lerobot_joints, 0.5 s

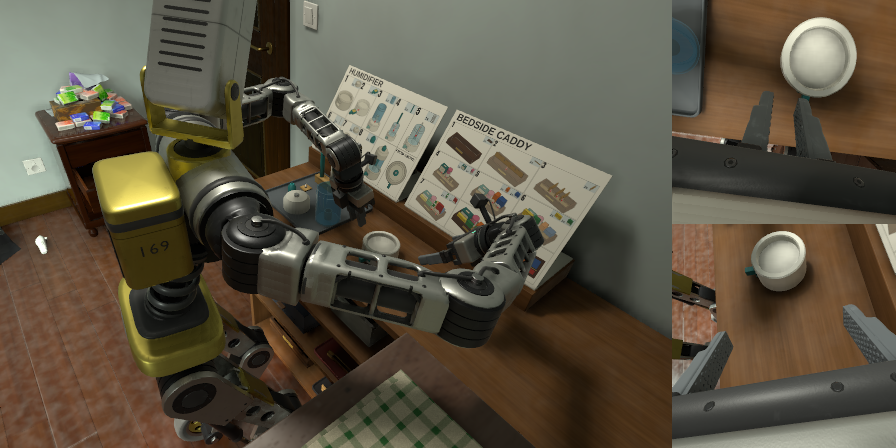R joints 85 46 -95 73 -44 71 95, 506 -165 146, -12 72 -69, 99 16 0, 110. L joints 89 24 -95 113 69 -87 98, 414 43 124, 30 4 -95, 12 -99 0, 22. Torso joints 384. Base. Camera -99 -660 759, 43 67 -60, 87 -50 6
{"right_j1.pos": 84.8, "right_j2.pos": 46.4, "right_j3.pos": -94.6, "right_j4.pos": 72.9, "right_j5.pos": -43.9, "right_j6.pos": 71.3, "right_j7.pos": 95.4, "right_grip.pos": 100, "left_j1.pos": 88.6, "left_j2.pos": 23.6, "left_j3.pos": -95.3, "left_j4.pos": 113.1, "left_j5.pos": 69.0, "left_j6.pos": -87.3, "left_j7.pos": 97.6, "left_grip.pos": 20, "t1.pos": 383.5, "forward.pos": 0.0, "left.pos": 0.0, "turn_left.pos": 0.0}

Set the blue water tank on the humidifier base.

{"right_j1.pos": 84.5, "right_j2.pos": 46.4, "right_j3.pos": -94.6, "right_j4.pos": 72.8, "right_j5.pos": -43.9, "right_j6.pos": 71.2, "right_j7.pos": 95.1, "right_grip.pos": 100, "left_j1.pos": 91.2, "left_j2.pos": 46.7, "left_j3.pos": -89.2, "left_j4.pos": 110.3, "left_j5.pos": 89.0, "left_j6.pos": -90.5, "left_j7.pos": 71.5, "left_grip.pos": 58, "t1.pos": 386.9, "forward.pos": 0.0, "left.pos": 0.0, "turn_left.pos": 0.0}
